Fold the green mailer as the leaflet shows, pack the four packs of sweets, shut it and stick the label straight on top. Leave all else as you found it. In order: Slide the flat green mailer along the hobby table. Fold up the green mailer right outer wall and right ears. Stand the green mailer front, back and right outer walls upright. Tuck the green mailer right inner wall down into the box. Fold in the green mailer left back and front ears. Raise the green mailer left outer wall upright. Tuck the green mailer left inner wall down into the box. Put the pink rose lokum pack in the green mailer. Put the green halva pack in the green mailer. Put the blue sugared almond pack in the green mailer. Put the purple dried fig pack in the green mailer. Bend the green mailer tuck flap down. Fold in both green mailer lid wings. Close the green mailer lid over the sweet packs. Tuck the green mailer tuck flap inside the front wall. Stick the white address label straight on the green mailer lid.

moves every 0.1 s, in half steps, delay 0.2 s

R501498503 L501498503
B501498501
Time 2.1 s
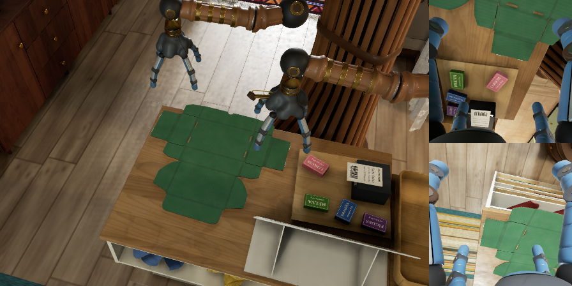C552 R470781560500600500565500424195t500390679i609500679m500609679r391500679e574718567 L561767476500600500435500576196t500610679i610500679m500390679r390500679e664703464

B503493505
R498500504 B506486511
B509478516
B512471520
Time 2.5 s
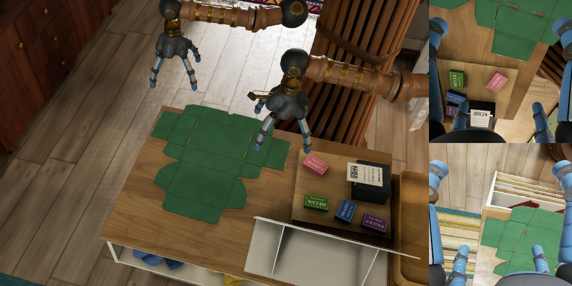C552 R468781559500600500567500425195t500390679i609500679m500609679r391500679e571718567 L561767476500600500433500575196t500610679i610500679m500390679r390500679e663703465

B514465525
B517459530
L501498503 B520454534
B522450538
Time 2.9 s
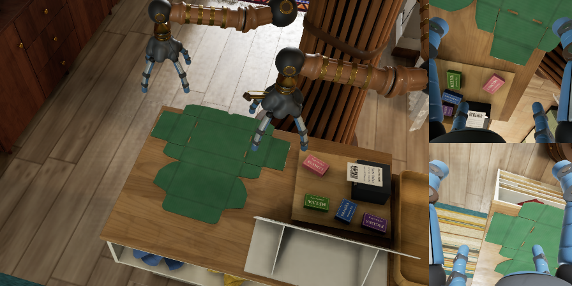C552 R458781553500600500572500431195t500390679i609500679m500609679r391500679e561718569 L556767477500600500428500569196t500610679i610500679m500390679r390500679e660703474

B524445541
B526441543
B527439545
B528437546
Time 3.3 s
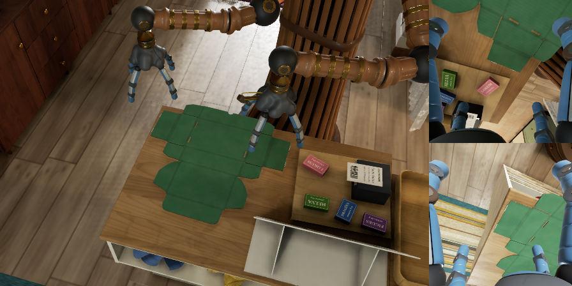C552 R444781541500600500580500440195t500390679i609500679m500609679r391500679e544718569 L551767478500600500420500560196t500610679i610500679m500390679r390500679e654703488

B529436547
B529435548
B528436548
B528437547
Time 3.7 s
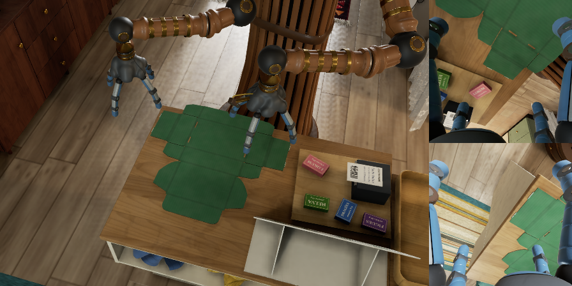C552 R429781525500600500588500452195t500390679i609500679m500609679r391500679e524718568 L543767478500600500412500548196t500610679i610500679m500390679r390500679e644703503

B527439545
B526441544
B524445541
B522449538
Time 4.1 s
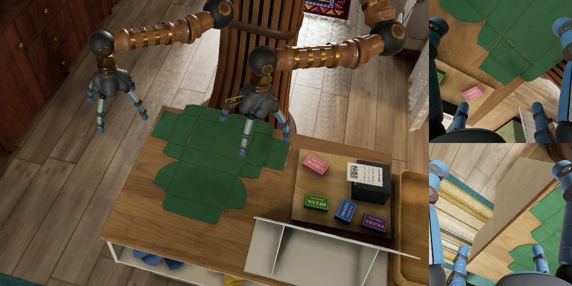C552 R417781508500600500594500465195t500390679i609500679m500609679r391500679e505718563 L537767477500600500406500535196t500610679i610500679m500390679r390500679e634703516

B520454534
B518459530
B515465526
B512471521
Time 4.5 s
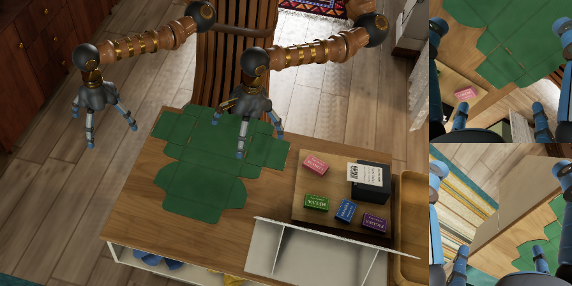C552 R409781494500600500597500475195t500390679i609500679m500609679r391500679e491718558 L532767476500600500403500525196t500610679i610500679m500390679r390500679e624703525

B509478516
B506485511
B503492506
hold
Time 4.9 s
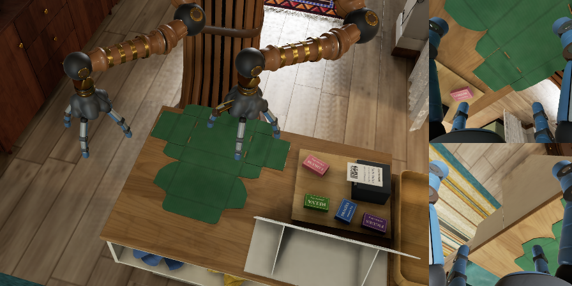C552 R406781487500600500598500480195t500390679i609500679m500609679r391500679e485718555 L529767475500600500402500520196t500610679i610500679m500390679r390500679e619703529

hold
hold
hold
hold
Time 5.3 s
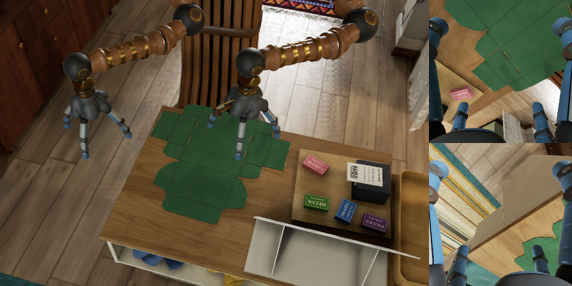C552 R406781486500600500598500480195t500390679i609500679m500609679r391500679e484718555 L530767475500600500402500520196t500610679i610500679m500390679r390500679e619703529

hold
hold
hold
hold
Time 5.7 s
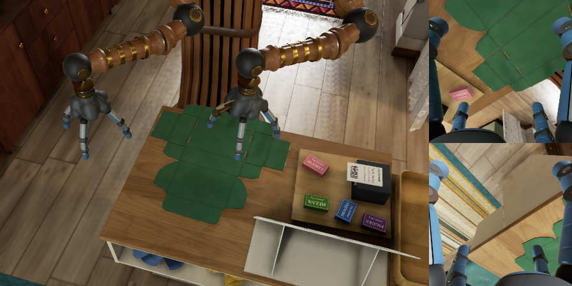C552 R406781486500600500598500480195t500390679i609500679m500609679r391500679e484718555 L529767475500600500402500520196t500610679i610500679m500390679r390500679e619703529

L494498504500528500500
L488498503500554500500
L487496505499564497500e498466475
L490496507498564499500e500462476
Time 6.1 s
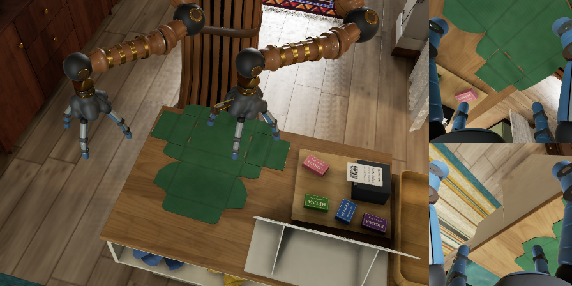C552 R406781486500600500598500480195t500390679i609500679m500609679r391500679e484718555 L529767475500600500408500539196t500610679i610500679m500390679r390500679e619701528

L494494508500564500500e504466482
L497492512502564501500e503470484
L500490515502564501500e506472487
L503488517502562501500e511470490
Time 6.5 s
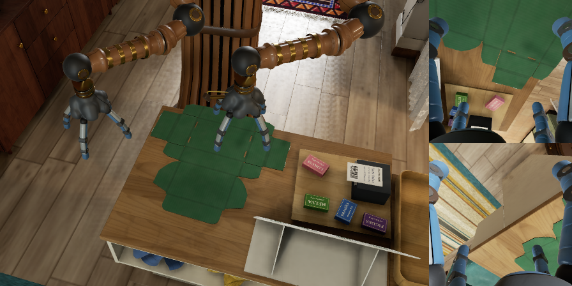C552 R406781486500600500598500480195t500390679i609500679m500609679r391500679e484718555 L527766477501600500438500579196t500610679i610500679m500390679r390500679e620693524

L510486522502562501500e518468495
L516484527501564503500e525470503
L523482532501564503500e532470508
L526484536501562503500e533470510
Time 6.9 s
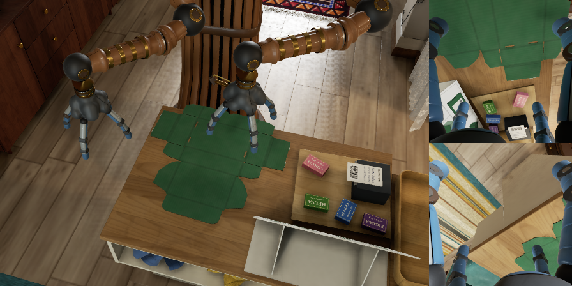C552 R406781486500600500598500480195t500390679i609500679m500609679r391500679e484718555 L530764481500600500483500599196t500610679i610500679m500390679r390500679e625686523

L528488535501562503500
L527492534501564503500
L522496530501564503500
L519498526499564502500e519474506
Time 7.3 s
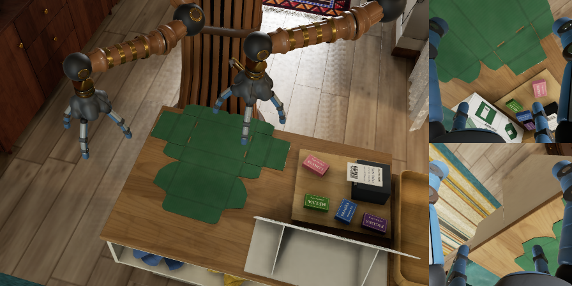C552 R406781486500600500598500480195t500390679i609500679m500609679r391500679e484718555 L536761488498600501532500595196t500610679i610500679m500390679r390500679e633680527

L514502522499562502500e513472501
L513504521500562500500e510472498
L509504519498564499500e506474496
L506506516497560501500e505480498
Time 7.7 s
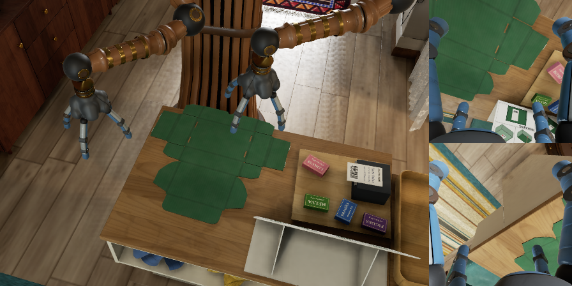C552 R406781486500600500598500480195t500390679i609500679m500609679r391500679e484718555 L539762493497600501573501569196t500610679i610500679m500390679r390500679e637674528

L504504511500536500500e502488496
L499500506500510500500
hold
hold
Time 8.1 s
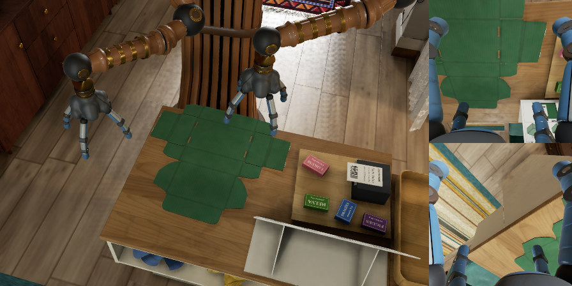C552 R406781486500600500598500480195t500390679i609500679m500609679r391500679e484718555 L540763495497600501589502545196t500610679i610500679m500390679r390500679e638671528

hold
hold
L498496504
L498496505
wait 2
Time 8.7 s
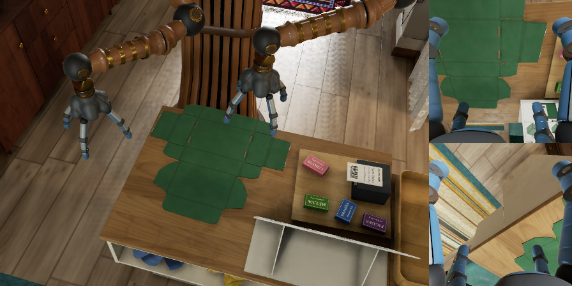C552 R406781486500600500598500480195t500390679i609500679m500609679r391500679e484718555 L540763495497600501589502546196t500610679i610500679m500390679r390500679e638671528

hold
R452488476489506515500
R403476448476512529500e472500490
R385474440472514533500e466500487
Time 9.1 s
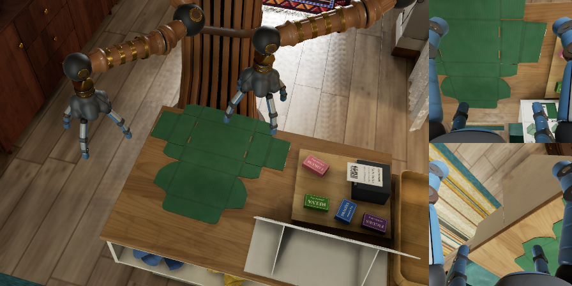C552 R402780484495600497598504479195t500390679i609500679m500609679r391500679e483718555 L540763495497600501589502546196t500610679i610500679m500390679r390500679e638671528

R386470440472516533500e469504491
R390460442467516534500e472506494
R395446440465514535500e476506496
R399440442463514534500e474506495
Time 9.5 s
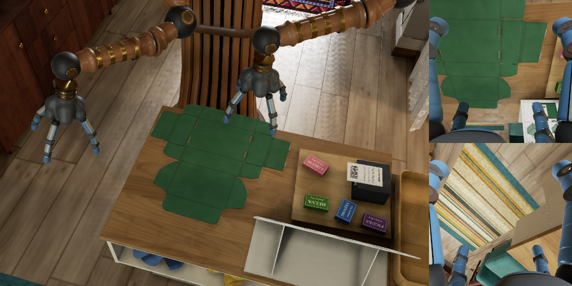C552 R377773469471593479591521465195t500390679i609500679m500609679r391500679e476718552 L540763495497600501589502546196t500610679i610500679m500390679r390500679e638671528

R400438444462514531500e471504496
R404428446460512530500e471504496
R407420448458512530500e471504496
R414414453456512529500e473504497
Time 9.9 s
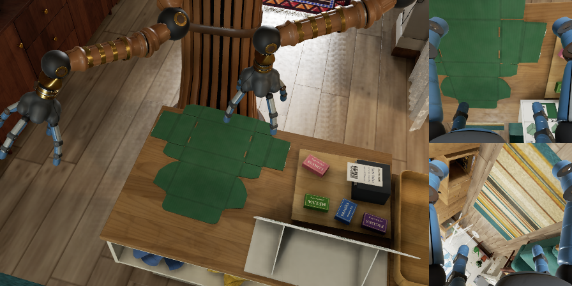C552 R355759455449576461581529450195t500390679i610500679m500609679r391500679e470718550 L540763495497600501589502546196t500610679i610500679m500390679r390500679e638670528

R419408455455510528500e474502495
R424400459452510529500e471504496
R429394462450508528500e468502494
R435390469449506525500e464504497
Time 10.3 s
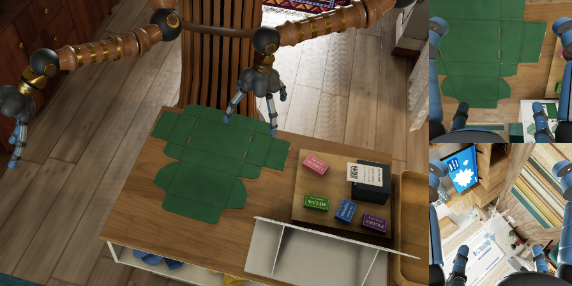C552 R336739444432550446571525434195t500390679i610500679m500609679r390500679e464718548 L540763495497600501589502546196t500610679i610500679m500390679r390500679e639671528

R442384472446504524500e458508501
R450380480442500522500e450518508
R459376488440496521500e442526518
R468376499438494521500
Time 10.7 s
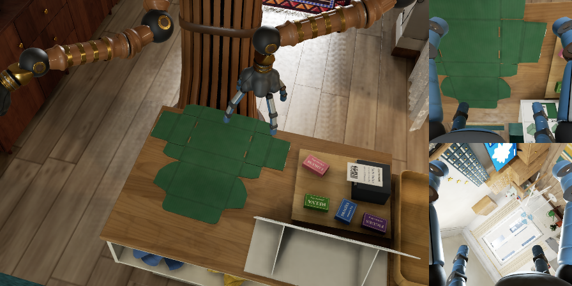C552 R324713436425514435566508425195t500390679i610500679m500609679r390500679e456719548 L540763495497600501589502546196t500610679i610500679m500390679r390500679e639671528

R476380505439492519500
R486396511445488515500
R495412515450486513500
R500424520456484511500
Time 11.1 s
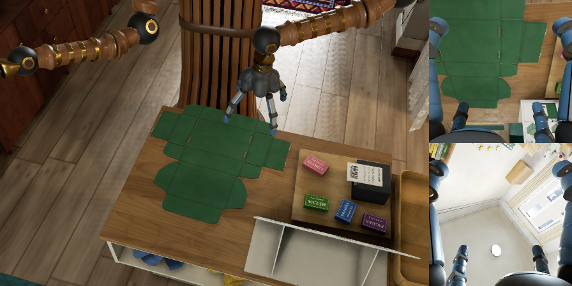C552 R318686436429478434570484430195t500390679i610500679m500609679r390500679e442726554 L540763495497600501589502546196t500610679i610500679m500390679r390500679e639671528

R504432521458484510500
R505440524462482507500
R506444525462480507500
R508448530463478505500
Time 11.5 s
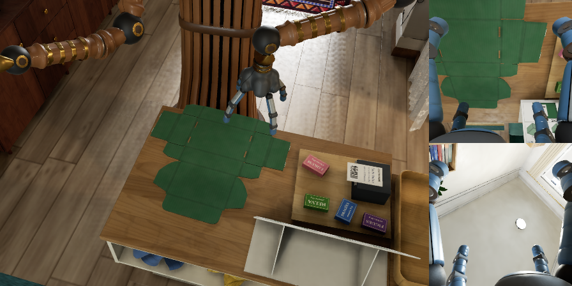C552 R319670440437454437578469446195t500390679i610500679m500609679r390500679e428731561 L540763495497600501589502546196t500610679i610500679m500390679r390500679e639671528

R510450535463476503500
R512450541460470502500 L499498502
R513454545459464499500
R510468546461458494500
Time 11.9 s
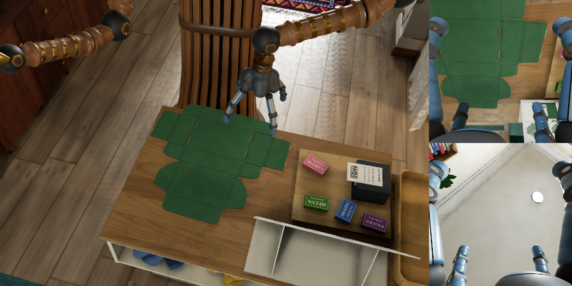C552 R322658447449436443586457471195t500390679i610500679m500609679r390500679e416733569 L540763495497600501589502546196t500610679i610500679m500390679r390500679e639671528

R506480544465452486500
R500500535475448478500
R493522521489446471500
R488548503505452465500
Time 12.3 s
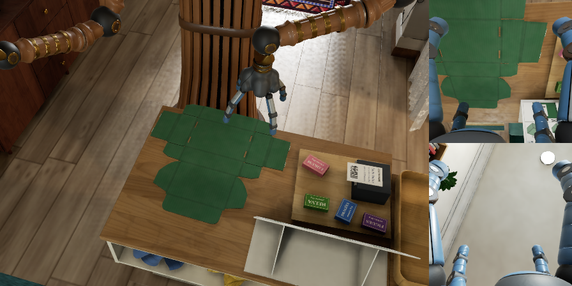C552 R324654455459427445582444513195t500390679i610500679m500609679r390500679e406736579 L540763495497600501589502546196t500610679i610500679m500390679r390500679e638671528

R488566488519458462500
R494572480528466467500
R496572479531474470500
R502572481534480473500
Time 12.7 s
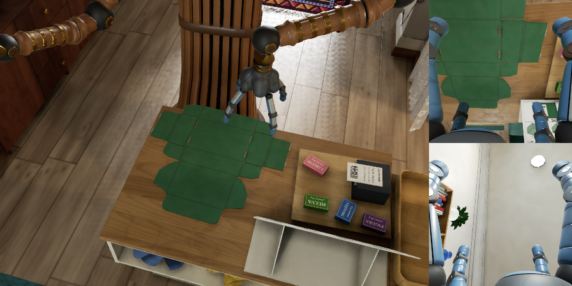C552 R322668452462445426557423528195t500390679i610500679m500609679r390500679e397738592 L540763495497600501589502546196t500610679i610500679m500390679r390500679e638671528

R509576484537482477500
R516582489538482478500
R520586494540480479500
R530594500547478479500
